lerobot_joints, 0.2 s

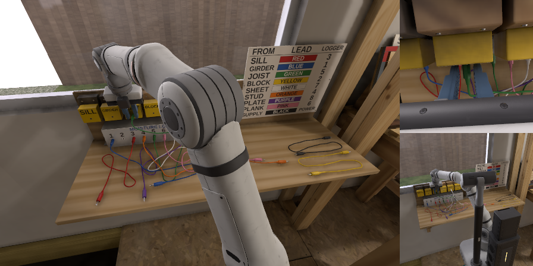R joints -32 24 74 -9 69 33, 603 301 161, 27 1 -96, 2 -100 0, 20. Torso joints 268. Base. Head -9 38. Camera 9 137 512, 78 -12 -61, -15 -99 0
{"j1.pos": -31.9, "j2.pos": 23.7, "j3.pos": 74.0, "j4.pos": -8.5, "j5.pos": 68.7, "j6.pos": 33.1, "grip.pos": 18, "t1.pos": 267.7, "forward.pos": 0.0, "left.pos": 0.0, "turn_left.pos": 0.0, "pan.pos": -8.7, "tilt.pos": 37.8}

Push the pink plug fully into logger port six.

{"j1.pos": -32.6, "j2.pos": 21.7, "j3.pos": 76.0, "j4.pos": -9.1, "j5.pos": 68.5, "j6.pos": 34.0, "grip.pos": 18, "t1.pos": 267.7, "forward.pos": -0.1, "left.pos": 0.0, "turn_left.pos": 0.0, "pan.pos": -8.8, "tilt.pos": 37.8}
